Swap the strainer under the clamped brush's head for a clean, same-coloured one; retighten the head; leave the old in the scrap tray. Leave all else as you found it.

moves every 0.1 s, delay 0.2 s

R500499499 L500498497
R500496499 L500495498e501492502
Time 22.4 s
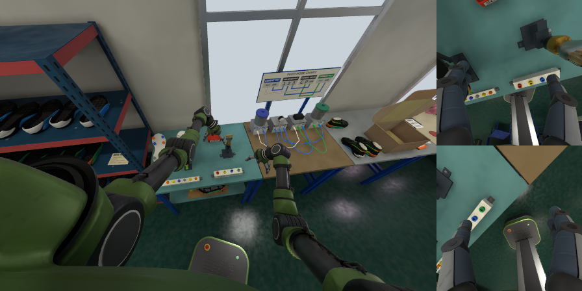C553 R559705364500600506584503445126t500425646i512574647m488574647e559650265 L491699409500600501596500472126t500575645i512426647m488426647e459619331

R500490499e501490503 L500489498e501486503
R500484499e501483503 L500483498e501479503
R500482499e501480502 L500481497e501477503
R500486498e501484502 L500485497e501481503
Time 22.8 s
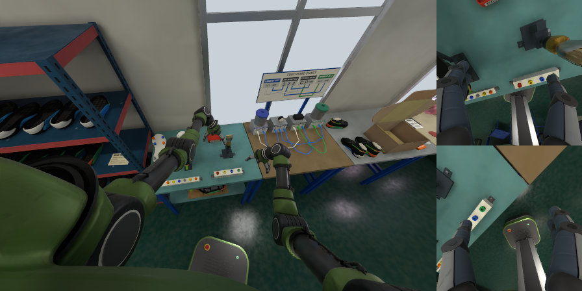C553 R559705364500600506584503445126t500425646i512574647m488574647e559651265 L491698409500600500596500472126t500575645i512426647m488426647e459620331

Le501488503
hold
hold
hold
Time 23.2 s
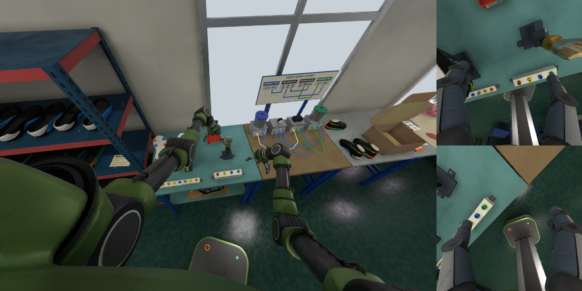C553 R559705364500600506584503445126t500425646i512574647m488574647e559650265 L491698409500600500596500472126t500575645i512426647m488426647e459619331

hold
hold
R496494497500502500500t500505500i500495500m500495500 L499499494502501499500t500495500i500505500m500505500
R491489496499503499500t500512500i500488500m500488500 L499499490504503499500t500488500i500512500m500512500
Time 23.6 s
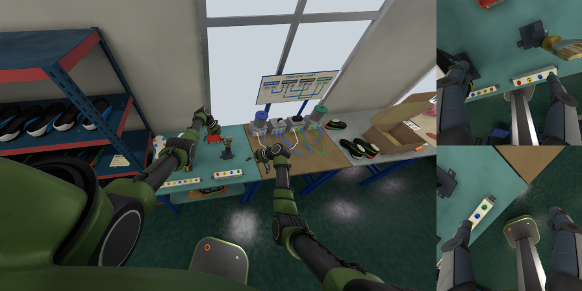C553 R559705364500600506584503445126t500425646i512574647m488574647e559650265 L491698409500600500596500472126t500575645i512426647m488426647e459619331

R484481493497506498500 L499501484507505498500t500488500i500512500m500512500
R476474491495510497500t500511499i500490499m500490499 L498501479510508496500t500489500i500511500m500511500
R467468489495514497500t500511499i500489499m500489499 L498502470513510495500t500489500i500511500m500511500
R458465489495518497500t500511500i500489500m500489500 L497503463516512494500t500489500i500511500m500511500
